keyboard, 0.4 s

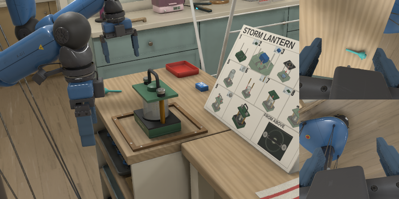R -165 378 721, 1 100 0, 10 -1 -99, 94. L -125 363 1221, 6 100 0, -95 6 -31, 94. Base. Camera 539, -3 40 92, 100 8 0

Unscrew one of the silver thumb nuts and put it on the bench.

L> d26 r2 s37 e16
